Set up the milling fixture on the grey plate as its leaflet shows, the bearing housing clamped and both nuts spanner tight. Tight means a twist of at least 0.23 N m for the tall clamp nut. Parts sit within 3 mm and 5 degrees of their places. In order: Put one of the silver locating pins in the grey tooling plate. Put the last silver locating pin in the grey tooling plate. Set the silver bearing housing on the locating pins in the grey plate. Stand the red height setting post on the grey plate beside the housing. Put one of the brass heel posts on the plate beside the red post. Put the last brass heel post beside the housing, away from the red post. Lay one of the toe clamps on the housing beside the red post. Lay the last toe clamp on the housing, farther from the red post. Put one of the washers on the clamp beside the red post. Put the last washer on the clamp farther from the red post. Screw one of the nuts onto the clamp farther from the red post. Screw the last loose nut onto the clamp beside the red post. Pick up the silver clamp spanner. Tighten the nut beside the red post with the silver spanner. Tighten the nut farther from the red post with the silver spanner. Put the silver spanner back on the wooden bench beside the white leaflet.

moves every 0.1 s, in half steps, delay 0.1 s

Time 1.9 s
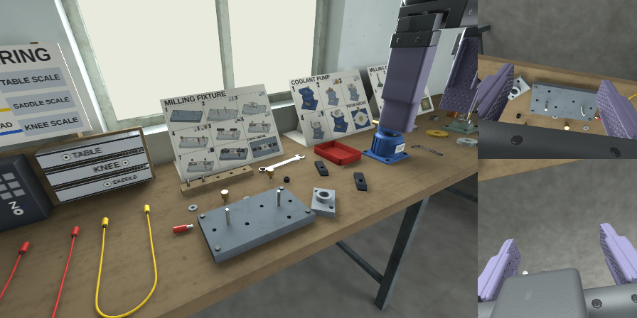C527 R609533361500600500590500543094e687507326 L549520309500600500410500457094e517437246

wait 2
Re505498516
Re508498525
Re507498524
hold
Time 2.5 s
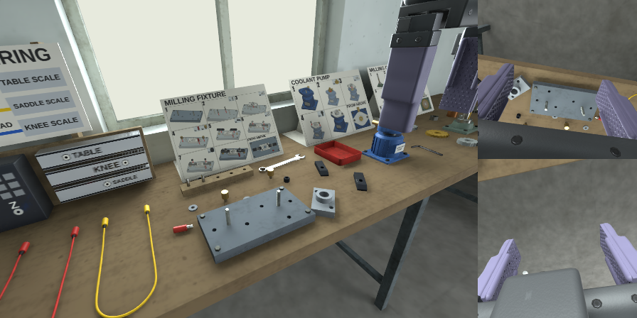C527 R608533361500600500590500543094e688507330 L549520309500600500410500457094e517437246

hold
hold
B502502500
B505506500
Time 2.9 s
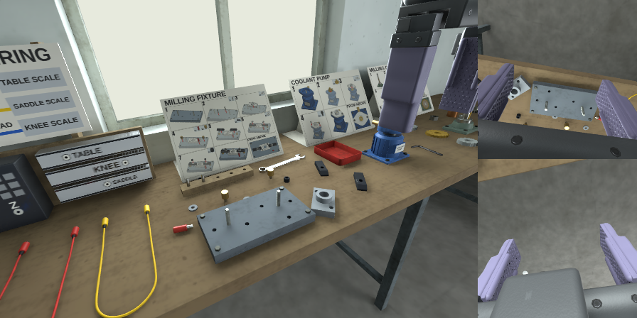C527 R608533361500600500590500543094e688506330 L549520309500600500410500457094e517437246

B510512500
B515518500
B520523500
B525528500
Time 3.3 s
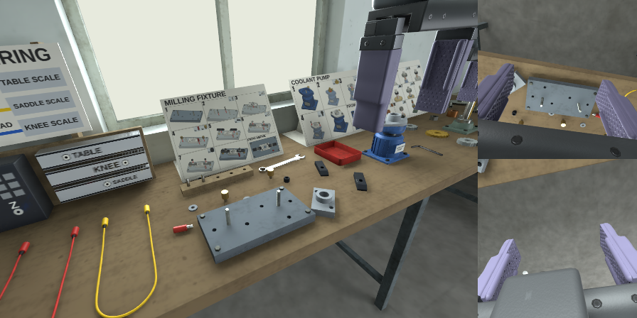C527 R599533363500600500590500543094e679506333 L539520311500600500410500457094e508437249

B529532500
B532537500
B535541501
B538544501
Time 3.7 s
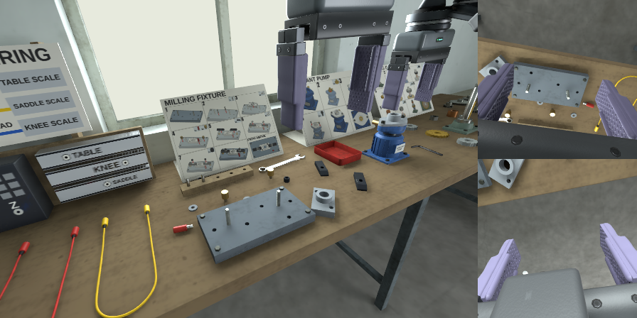C527 R578533369500600500590500543094e658506339 L519520317500600500410500457094e487437254

B541546500
B543549500
B544551500
B546552500
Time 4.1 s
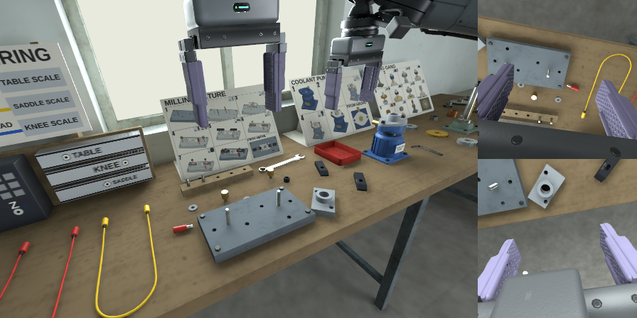C527 R554533376500600500590500543094e638506344 L495520324500600500410500457094e467437260

B546553500
B546553500
B545552500
B544551501
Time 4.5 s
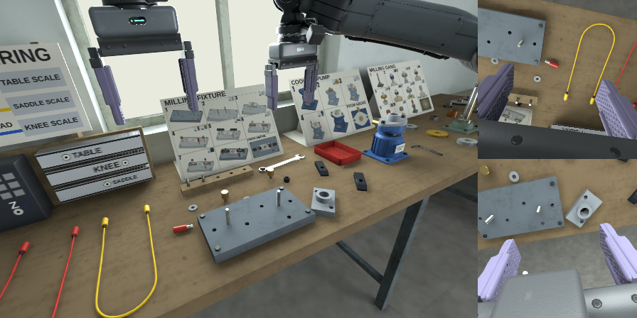C527 R520533385500600500590500543094e600506355 L461520333500600500410500457094e429437271

B543549501
B541546500
B538543500
B535540500
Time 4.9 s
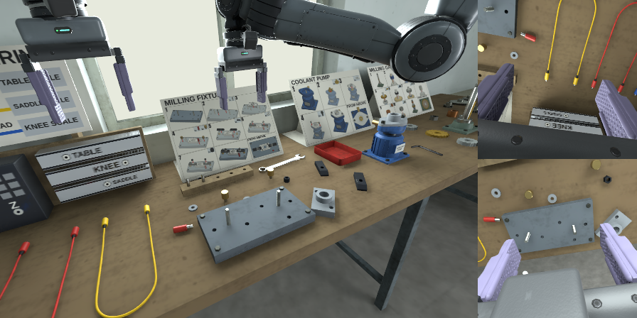C527 R494533393500600500590500543094e574506363 L434520341500600500410500457094e403437278

B532537500
B528532500
B524527500
B520523500
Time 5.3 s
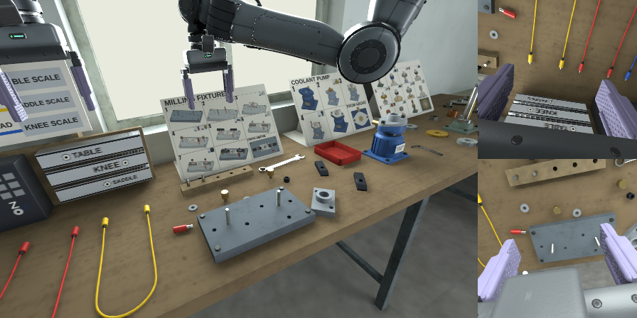C527 R475533398500600500590500543094e555506368 L415520346500600500410500457094e384437283

B515517500
B510512500
B505506500
hold
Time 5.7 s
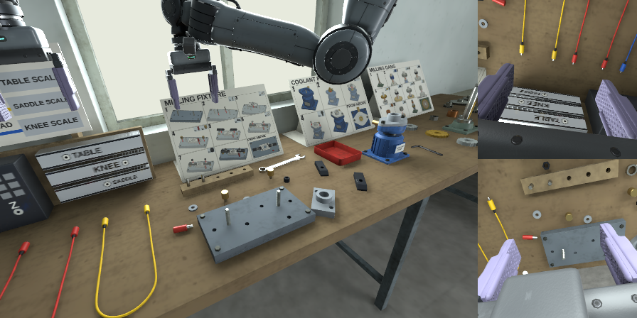C527 R467533400500600500590500543094e548506370 L408520348500600500410500457094e377437285

hold
hold
R499500503
R503502510
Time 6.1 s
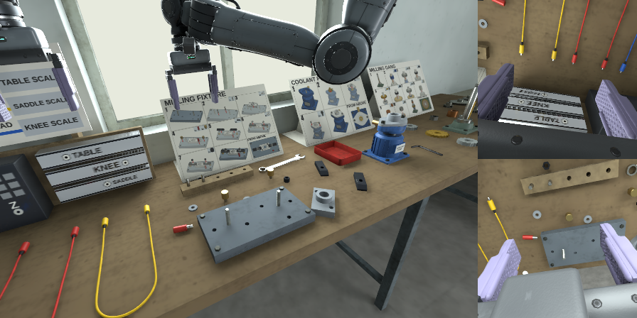C527 R468533400500600500590500543094e548506370 L409520348500600500410500457094e377437285

R510506517499500503500e506504490
R516510528500500504500e508506482
R523514535500500504500e511506480
R533518543500500504500e514508476
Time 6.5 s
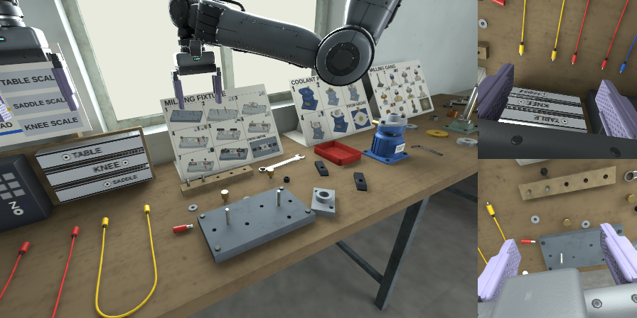C527 R471535406497600500590502543094e549507367 L408520348500600500410500457094e377437285

R545524548501502506500e516510472
R556532551e520510467
R570540552502502503500e524508465
R582546549503502505500e526508461
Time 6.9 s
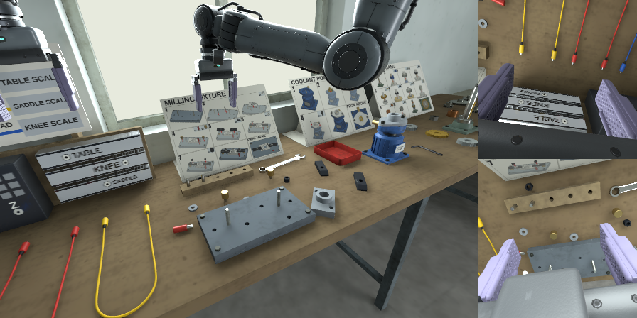C527 R483542417494600501591506542094e553509360 L408520348500600500410500457094e377437285

R597552543e527508456
R610556533e527506456
R621560524503502501500e531504454
R629560510503502498500e533502453
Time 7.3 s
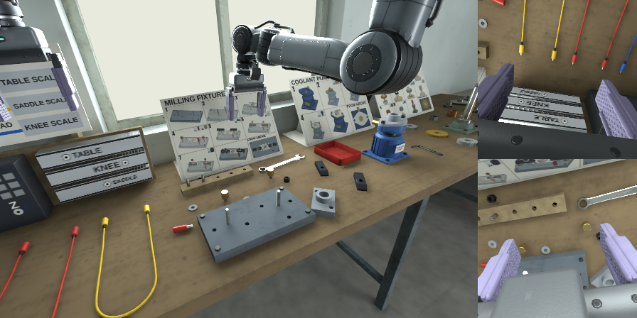C527 R507554425492600502591507541094e559511350 L408520348500600500410500457094e377437285

R635558497e531500454
R635554485500500496500e531498454
R634548475499500494500e529498455
R629542466499498494500e527496459
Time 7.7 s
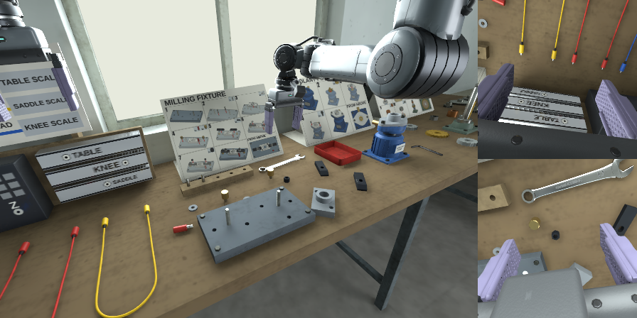C527 R537566422494600502591504541094e566510339 L408520348500600500410500457094e377437285

R616534460499498494500e524494462
R603526458499498494500e522494466
R588520460497498495500e518494471
R569514464e515494477
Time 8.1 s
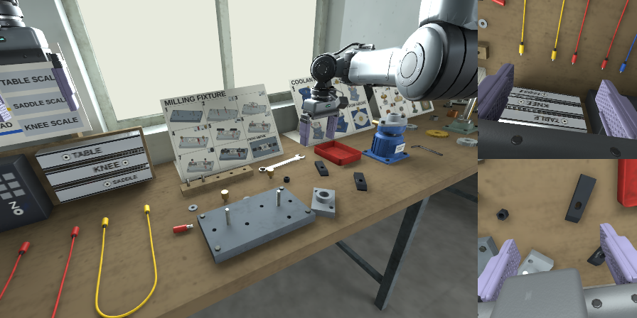C527 R561573413498600501590501543094e570509331 L409520348500600500410500457094e377437285

R551508472498500497500e511496484
R534504482
R514502492
hold
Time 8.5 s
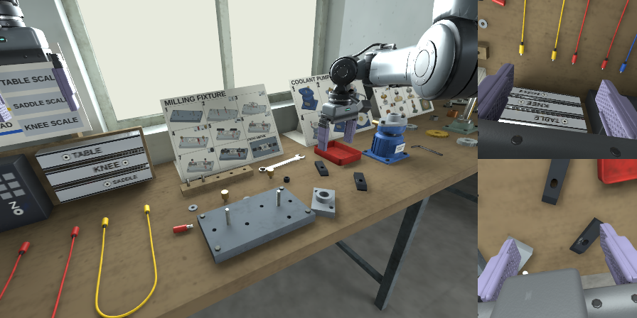C527 R568574409500600500590500543094e572508329 L408520348500600500410500457094e377437285

hold
hold
L499500503
L502502511503502501500
L505504527507506500500
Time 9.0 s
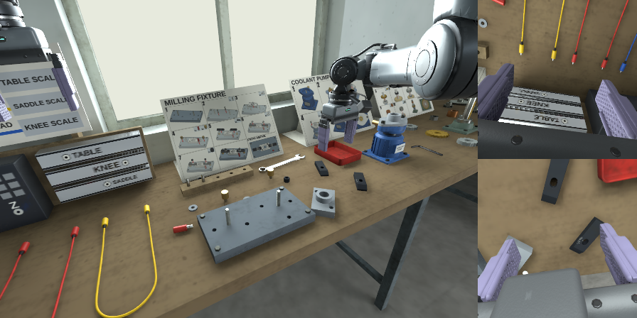C527 R568574409500600500590500543094e572508329 L408520349500600500410500457094e377437285

L509508546510510501500
L512510563514514501500
L515512581520518502500e501532534
L521512594523520503500e506546541
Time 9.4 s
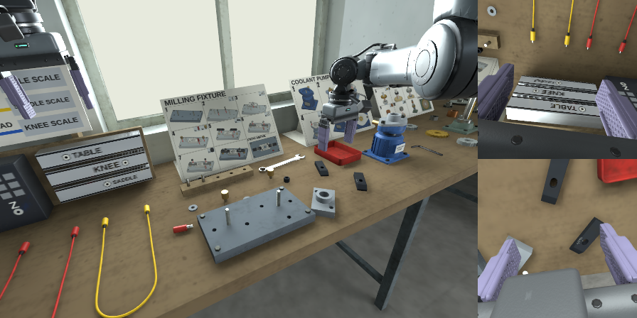C527 R568574409500600500590500543094e572508329 L411523363499599512405503468094e377442292

L531514607525520504500e509554546
L537512618530518503500e516558551
L541510624530516503500e520562553
L545508627533514504500e529568553
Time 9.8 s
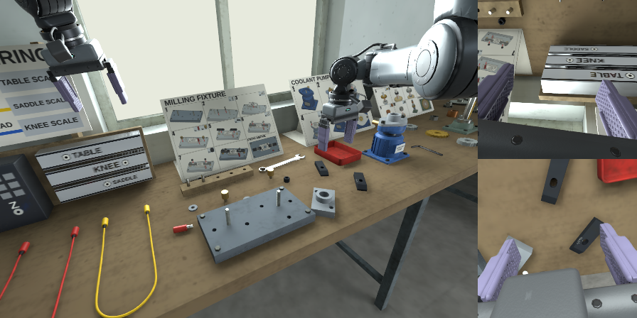C527 R569574409500600500590500543094e572508329 L418525388500595532402506482094e380455304

L549506627533512504500e538576549
L550508619529506506500e549584548
L545510613526500505500e558586543
L541516601521494504500e565586536
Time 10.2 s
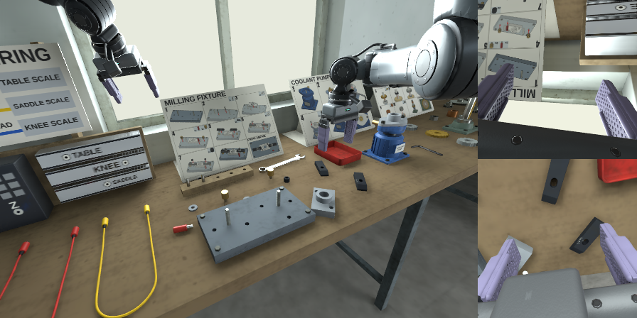C527 R569574409500600500590500543094e572508329 L429527415499586551401506489094e390473315

L533522583515490505500e577586529
L529532564508484505500e585584522
L525546543499482503500e591580513
L523558524491480501500e596574506
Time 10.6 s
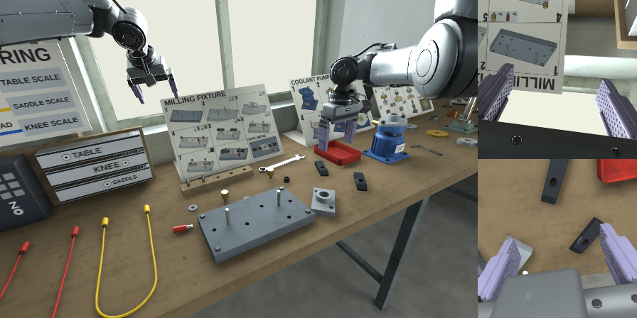C527 R569574409500600500590500543094e572508329 L435534430491583555402504479094e409491321

L523570503486480499500e598564500
L526578485477480497500e595554495
L529584467472482496500e595546495
L538584454468486493500e590538491
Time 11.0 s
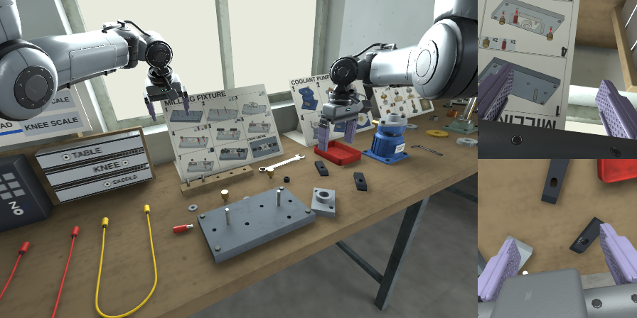C527 R569574409500600500590500543094e572508329 L441551427487591539406502465094e431503321

L544580444467488492500e586530489
L548572439468492489500e576520488
L548564439470494488500e568514490
L544552444473496490500e558510492
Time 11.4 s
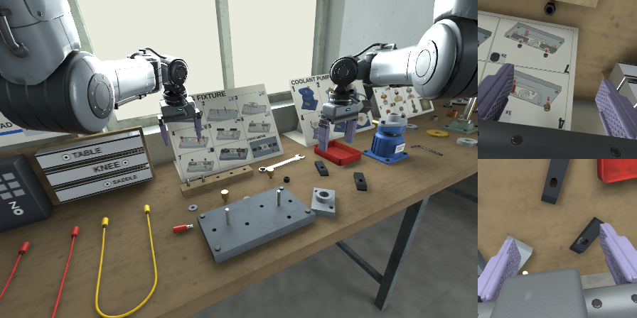C527 R569574409500600500590500543094e572508329 L451568415493599515409500458094e448508319

L541540451478498490500
L533530462483498491500
L522520475488498495500
L512510488494500497500
